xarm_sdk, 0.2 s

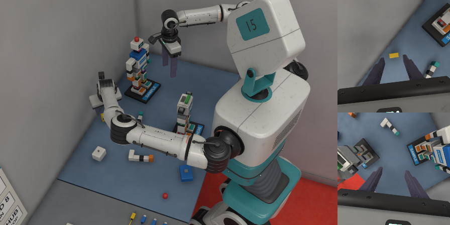R 534 -93 255, 0 0 -100, 92 -40 0, 72. L 686 178 97, 37 -16 -92, -39 -92 0, 58. Base. Camera -293 857 1389, 43 -50 -75, -75 -66 1
right.set_servo_cartesian([533.8, -92.6, 254.7, 179.9, 0.1, 66.4])
right.set_gripper_position(475)
left.set_servo_cartesian([685.6, 178.4, 96.8, 179.7, -23.6, -22.5])
left.set_gripper_position(385)
base.move(0.0, 0.0, 0.0)

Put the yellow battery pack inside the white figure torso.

right.set_servo_cartesian([533.6, -92.8, 254.6, 180.0, 0.0, 66.4])
left.set_servo_cartesian([688.2, 176.2, 94.3, 179.9, -24.0, -22.6])
base.move(0.1, 0.1, 0.0)
